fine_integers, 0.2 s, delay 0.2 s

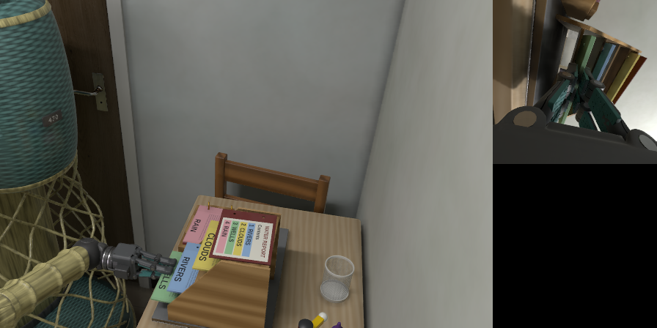R 564 -20 63, 95 30 0, 0 1 100, 5. Camera 1123 -711 974, -37 75 -55, 88 47 5
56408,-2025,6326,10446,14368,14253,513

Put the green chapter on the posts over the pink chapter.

48722,-4323,7504,10430,14352,14272,0
